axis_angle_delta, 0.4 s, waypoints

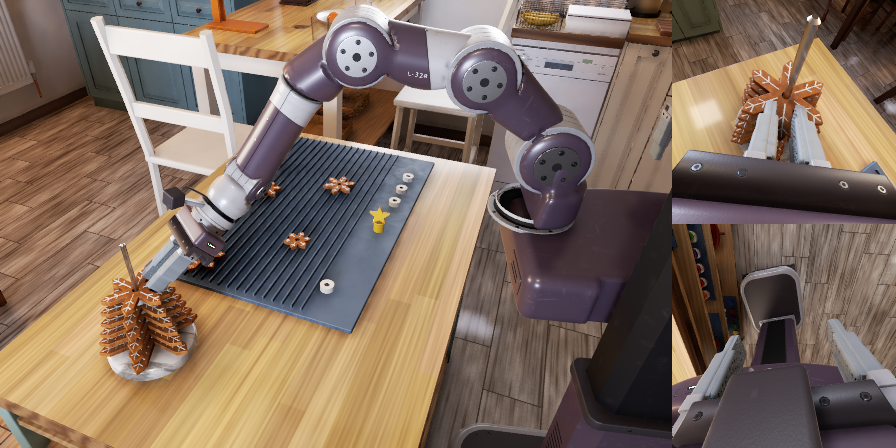R 255 -111 274, 0 0 -100, 0 -100 0, 94. L -63 774 144, -50 61 -61, 77 64 1, 18. Base. Camera -619 405 693, 80 11 -59, 14 -99 1

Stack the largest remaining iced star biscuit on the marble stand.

left position: -0.1 0.0 -0.1; rotation: 0.17 0.40 0.90 0.1; gripper: 3.3
base: 0.0 0.0 0.0
